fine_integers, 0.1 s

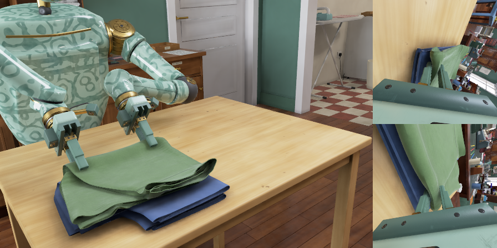R 607 -78 58, 77 7 -64, 63 4 77, 25. L 583 109 56, 76 4 -64, 64 4 76, 17. Base. Camera 1344 -248 406, -80 49 -34, 54 84 -5
60661,-7786,5822,16425,17750,8484,2452,58305,10896,5620,16563,17589,8104,1679,0,0,0

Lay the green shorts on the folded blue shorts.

61081,-7740,6364,16437,17761,8487,3752,58848,10991,6162,16578,17575,8107,3679,7,5,2
